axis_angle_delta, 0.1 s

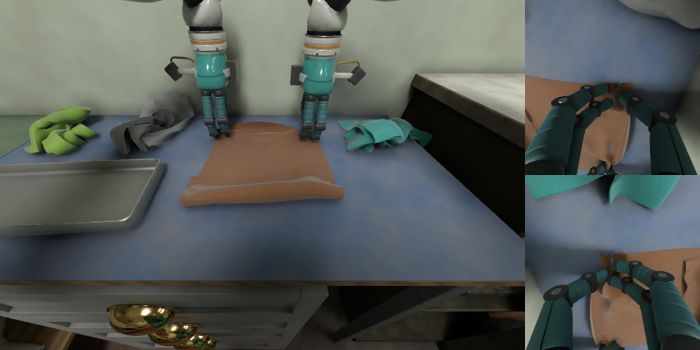R 557 -97 835, -3 -1 -100, -100 -1 3, 2, tips 0 -15 141, 12 9 142, -12 -1 141. L 569 92 840, -2 0 -100, 100 0 -2, 11, tips 0 17 146, 12 -15 147, -12 -6 147. Base. Head 0 43. Camera 191 0 1049, 73 0 -68, 0 -100 0

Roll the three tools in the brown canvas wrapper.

right position: 0.0 0.0 -0.1; rotation: -0.08 0.95 -0.31 0.1; gripper: 2.4; thumb: 0.0 -1.6 0.5; index: 0.0 0.4 0.4; middle: 0.0 1.0 0.5
left position: 0.0 0.1 -0.4; rotation: -0.07 0.96 -0.25 0.1; gripper: 0.0; thumb: 0.0 -0.6 0.0; index: 0.0 0.2 -0.1; middle: 0.0 0.5 0.0
base: 0.0 0.0 0.0
